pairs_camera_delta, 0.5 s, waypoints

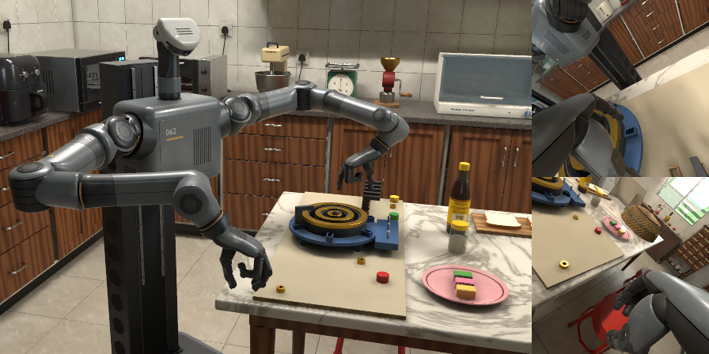R -46 220 1178, -2 96 29, 100 0 8, 30, tips 17 23 123, 26 70 125, 6 70 124, -13 40 66. L 283 30 1775, -2 96 29, 100 -1 10, 57, tips 17 4 124, 28 -96 125, 6 -44 75, -13 -40 67. Base. Camera 681, 2 -96 -29

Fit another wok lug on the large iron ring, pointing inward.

R: position x=+0 y=+0 z=+0 grip=+1 thumb thumb_x=+0 thumb_y=+0 thumb_z=+0 index index_x=+0 index_y=+0 index_z=+0 ring ring_x=+0 ring_y=+0 ring_z=+0 | L: position x=+65 y=+9 z=+66 rotation rx=+0.1 ry=+8.4 rz=+2.8 grip=-1 thumb thumb_x=+0 thumb_y=+0 thumb_z=+0 index index_x=+0 index_y=+0 index_z=+0 middle middle_x=+0 middle_y=+0 middle_z=-1 ring ring_x=+0 ring_y=+0 ring_z=-1 | base forward=+0 left=+0 turn_left=+0.0
